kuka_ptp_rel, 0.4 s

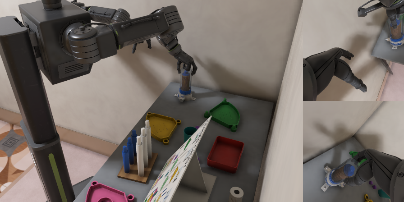R joints 96 7 -127 75 71 -76 127, 597 -84 149, 1 0 -100, 63 -78 0, 50, tips 11 7 104, 19 71 105, 5 70 105, -8 33 51, -18 33 46. L joints 69 50 -80 124 40 -81 74, 493 149 217, 0 0 -100, -100 -1 0, 81, tips 13 11 103, 20 -89 104, 5 -89 105, -9 -34 56, -18 -32 50. Torso joints 805. Base. Camera -228 -1019 810, 46 69 -55, 82 -57 -3

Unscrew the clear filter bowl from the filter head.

R: PTP_REL {A1 0.03, A2 13.77, A3 1.35, A4 10.32, A5 -15.87, A6 25.97, A7 -34.40}
R: GRIP(35.3)
R: SET_ring({ring_x 0.1, ring_y -0.1, ring_z -1.4})
R: SET_little({little_x -0.6, little_y 0.0, little_z -1.6})
L: PTP_REL {A1 -0.19, A2 0.13, A3 -0.09, A4 -0.06, A5 -0.20, A6 0.28, A7 0.00}
SET_torso({t1 1.5})
